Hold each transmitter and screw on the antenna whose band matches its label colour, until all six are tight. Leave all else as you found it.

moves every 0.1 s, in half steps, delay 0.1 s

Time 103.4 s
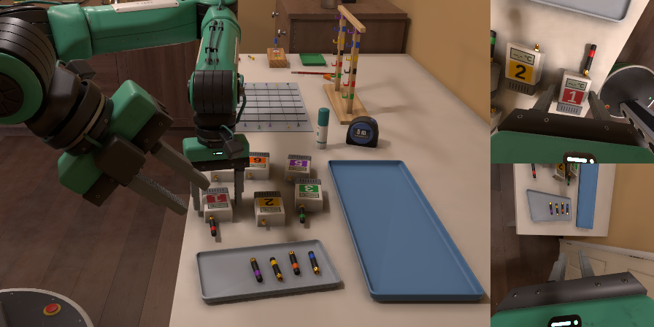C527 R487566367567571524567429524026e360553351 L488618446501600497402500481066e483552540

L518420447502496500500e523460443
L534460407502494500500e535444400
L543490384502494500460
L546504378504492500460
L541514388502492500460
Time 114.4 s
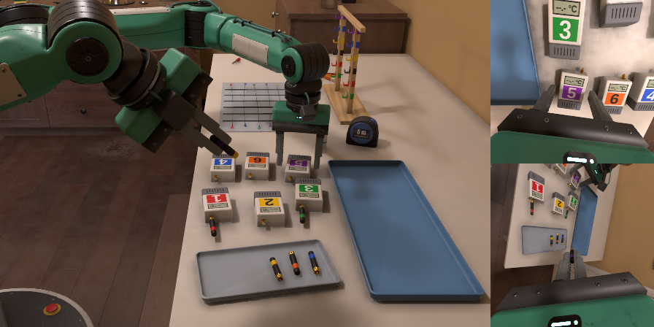C527 R493566398562571534562429534008e371553362 L529618482500600500402500518066e473560557

hold
hold
hold
L498498502500498500460
L498498502500498500460
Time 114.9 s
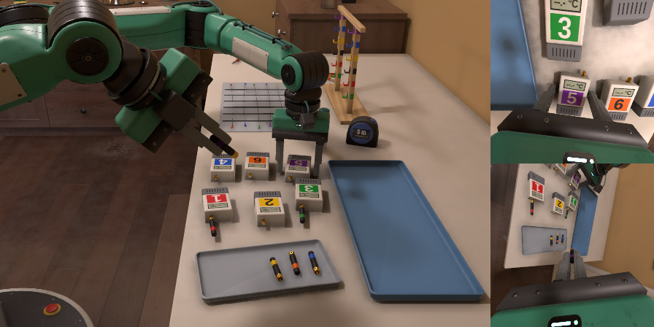C527 R493566399562571534562429534008e371553362 L529621482500600500402500518065e473560556

L498496500500500500460
L498496500500500498490
L498494500500500498490
L496480500500500500490
L496458498
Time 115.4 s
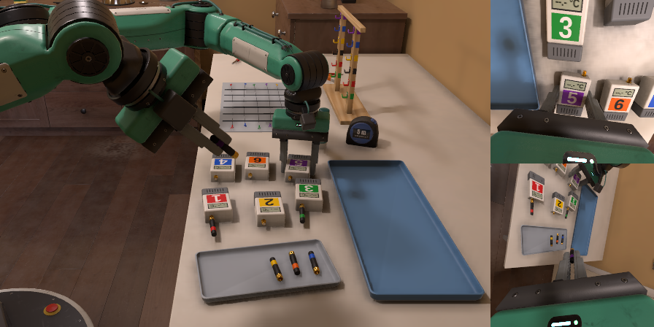C527 R493566399562571534562429534008e371553362 L529620482500600500401500517049e473560556

L495426488496504500500
L491406470492510502500
L485418433482522505500
L479440397472534509500
L474460379467540512500
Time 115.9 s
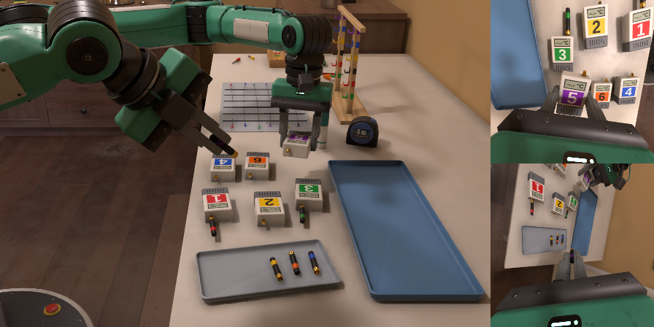C527 R493566399562571534562429534008e371553362 L527601471497599489404500529049e475558554

L472470373467542516500
L470472372467542518500
L468472374467540520500e538454416
L466472376469540523500
L468470376471540525500
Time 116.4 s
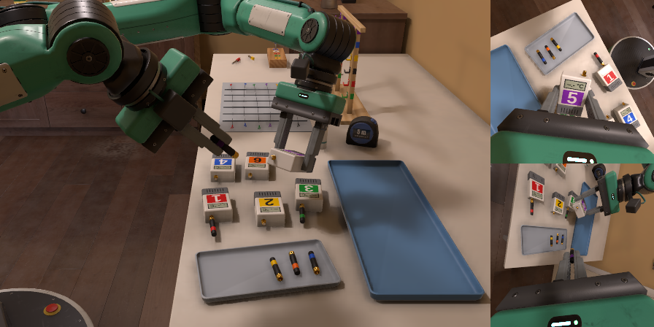C527 R493566399562571534562429534008e371553362 L519593436471590467423499564049e485547536

L468472380475540527500
L469472390477538527500
L470474415483528521500
L473476441489518514500e508494424
L476474465494510508500
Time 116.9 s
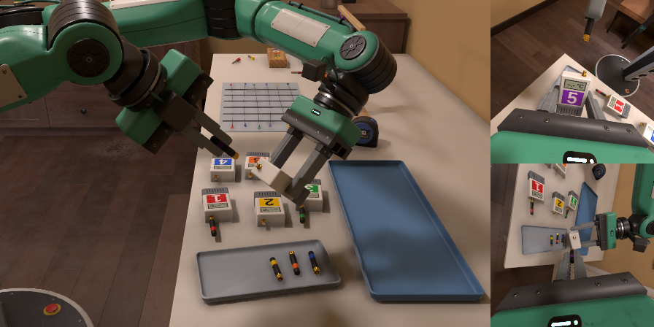C527 R493566398562571534562429534008e371552362 L512586407441573465449500586049e492542507

L477474481
L486484491500502500500
L494494498
hold
hold
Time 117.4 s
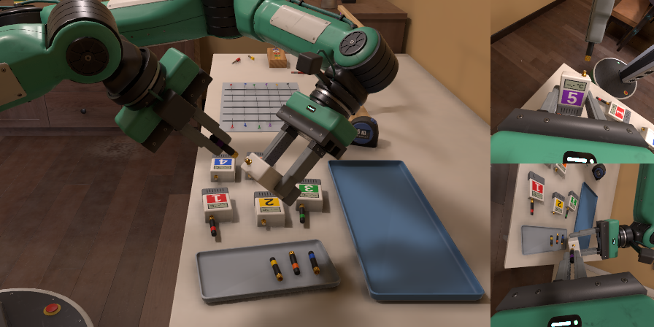C527 R493566398562571534562429534008e371553362 L508583403438571466452500588049e493540501

L488492497
L480488493
L482488493
L488490495
L492492498
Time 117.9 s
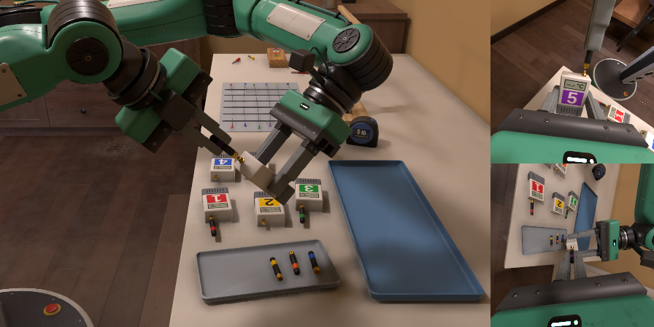C527 R493566399562571534562429534008e371553362 L506581402438571466452500588049e493540501

L494492500
L494492500
R496496500504506502500 L492492500
R496498500529534515500
R498498500557564529500
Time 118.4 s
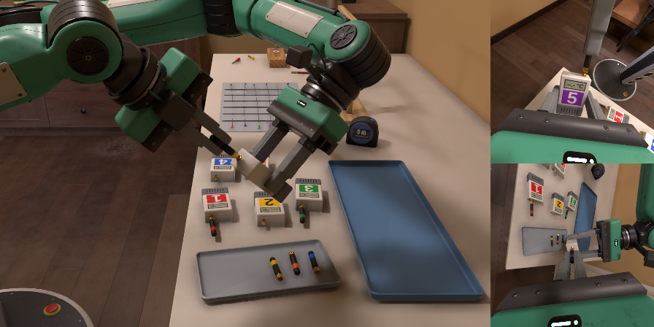C527 R493566399562571534566430527008e371552362 L505580401438571466452500588049e492539501

R498498500566576537500 L496496500
R498498500568578537500
R498500502568580537500
R496500502568580539500
R496498502568578537500
